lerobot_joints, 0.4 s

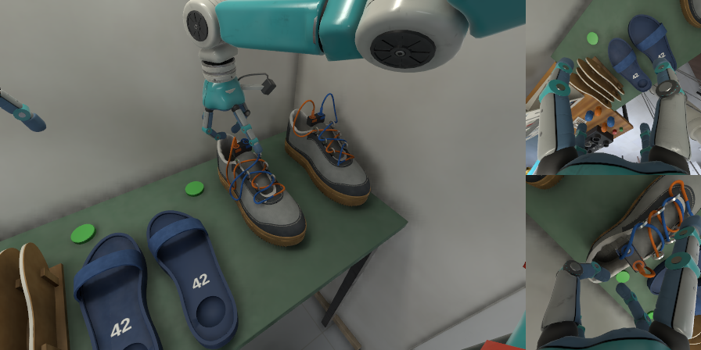R joints 48 20 -33 48 43 -87 -75, 548 -253 144, -5 0 -100, -11 99 0, 16, tips 0 -15 111, 96 0 109, 0 15 111, -92 0 112. L joints 74 30 -69 84 -101 89 -23, 480 88 312, 0 0 -100, 0 -100 0, 126, tips 0 73 123, 73 0 123, 0 -73 123, -73 0 123. Torso joints 665. Base. Head -36 44. Camera 142 -48 463, 58 -42 -70, -59 -81 0
{"right_j1.pos": 48.5, "right_j2.pos": 20.1, "right_j3.pos": -33.4, "right_j4.pos": 48.0, "right_j5.pos": 42.9, "right_j6.pos": -86.8, "right_j7.pos": -75.2, "right_grip.pos": 13, "right_thumb_x.pos": 0.0, "right_thumb_y.pos": -14.6, "right_thumb_z.pos": 111.0, "right_index_x.pos": 96.3, "right_index_y.pos": 0.0, "right_index_z.pos": 108.5, "right_middle_x.pos": 0.0, "right_middle_y.pos": 14.6, "right_middle_z.pos": 111.4, "right_ring_x.pos": -91.9, "right_ring_y.pos": 0.0, "right_ring_z.pos": 112.3, "left_j1.pos": 73.7, "left_j2.pos": 30.0, "left_j3.pos": -68.9, "left_j4.pos": 84.4, "left_j5.pos": -101.2, "left_j6.pos": 89.2, "left_j7.pos": -23.0, "left_grip.pos": 100, "left_thumb_x.pos": 0.0, "left_thumb_y.pos": 72.7, "left_thumb_z.pos": 123.1, "left_index_x.pos": 72.8, "left_index_y.pos": 0.0, "left_index_z.pos": 123.1, "left_middle_x.pos": 0.0, "left_middle_y.pos": -72.8, "left_middle_z.pos": 123.1, "left_ring_x.pos": -72.8, "left_ring_y.pos": 0.0, "left_ring_z.pos": 123.1, "t1.pos": 665.2, "forward.pos": 0.0, "left.pos": 0.0, "turn_left.pos": 0.0, "pan.pos": -36.0, "tilt.pos": 44.4}

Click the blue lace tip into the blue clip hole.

{"right_j1.pos": 49.3, "right_j2.pos": 17.7, "right_j3.pos": -31.7, "right_j4.pos": 38.4, "right_j5.pos": 42.5, "right_j6.pos": -84.8, "right_j7.pos": -69.1, "right_grip.pos": 12, "right_thumb_x.pos": 0.0, "right_thumb_y.pos": -15.2, "right_thumb_z.pos": 110.9, "right_index_x.pos": 95.9, "right_index_y.pos": 0.0, "right_index_z.pos": 108.9, "right_middle_x.pos": 0.0, "right_middle_y.pos": 14.5, "right_middle_z.pos": 111.4, "right_ring_x.pos": -96.1, "right_ring_y.pos": 0.0, "right_ring_z.pos": 108.2, "left_j1.pos": 73.7, "left_j2.pos": 30.0, "left_j3.pos": -68.9, "left_j4.pos": 84.4, "left_j5.pos": -101.2, "left_j6.pos": 89.2, "left_j7.pos": -22.9, "left_grip.pos": 100, "left_thumb_x.pos": 0.0, "left_thumb_y.pos": 72.7, "left_thumb_z.pos": 123.1, "left_index_x.pos": 72.8, "left_index_y.pos": 0.0, "left_index_z.pos": 123.1, "left_middle_x.pos": 0.0, "left_middle_y.pos": -72.8, "left_middle_z.pos": 123.1, "left_ring_x.pos": -72.8, "left_ring_y.pos": 0.0, "left_ring_z.pos": 123.1, "t1.pos": 665.2, "forward.pos": 0.0, "left.pos": 0.0, "turn_left.pos": 0.0, "pan.pos": -36.0, "tilt.pos": 44.4}
